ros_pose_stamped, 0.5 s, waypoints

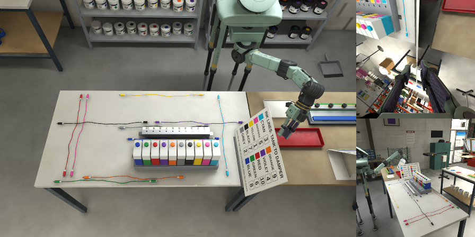R 923 55 326, 50 -37 -78, 1 90 -43, 24. Base. Camera 1482 -510 1434, -51 4 -86, 3 100 3
pose: {position: {x: 0.9225, y: 0.0552, z: 0.3263}, orientation: {x: -0.052, y: 0.943, z: -0.213, w: 0.251}}
gripper: {position: 0.0240}
base: {forward: 0.0000, left: 0.0000, turn_left: 0.000}

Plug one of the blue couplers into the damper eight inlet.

pose: {position: {x: 0.7232, y: 0.0492, z: 0.3208}, orientation: {x: -0.267, y: 0.939, z: -0.175, w: 0.124}}
